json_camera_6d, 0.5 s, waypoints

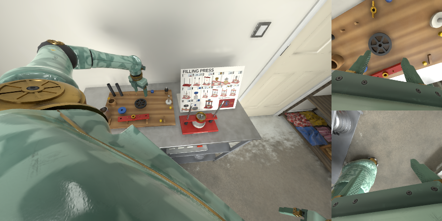R 549 463 454, 0 58 82, 77 52 -37, 110. L -167 -122 744, 0 58 82, 84 45 -31, 74. Base. Head 40 55. Camera 1481, 0 -58 -82
{"right": {"position": [0.549, 0.463, 0.454], "rotation": [0.641, -0.626, 0.444, 0.768, 0.523, -0.370], "gripper": 0.110}, "left": {"position": [-0.167, -0.122, 0.744], "rotation": [0.545, -0.686, 0.483, 0.839, 0.446, -0.313], "gripper": 0.074}, "base": [0.000, 0.000, 0.000], "head": [0.695, 0.954]}

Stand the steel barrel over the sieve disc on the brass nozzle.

{"right": {"position": [0.549, 0.463, 0.454], "rotation": [0.641, -0.626, 0.444, 0.768, 0.523, -0.370], "gripper": 0.110}, "left": {"position": [-0.347, -0.060, 0.712], "rotation": [0.481, -0.718, 0.504, 0.877, 0.393, -0.277], "gripper": 0.074}, "base": [0.000, 0.000, 0.000], "head": [0.695, 0.954]}
